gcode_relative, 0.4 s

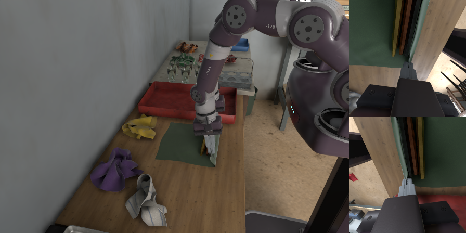R 377 -121 830, -22 -4 -97, 97 4 -22, 2. L 374 44 831, -20 9 -98, -98 -5 20, 2. Base. Camera 319 734 1419, 22 -81 -55, -97 -26 -2

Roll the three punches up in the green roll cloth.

T1 G91 G1 X21.2 Y-0.3 Z-8.0 A-0.8 B4.5 C0.0 S0.0
T2 G91 G1 X21.2 Y0.3 Z-8.1 A1.7 B4.1 C0.1 S0.0
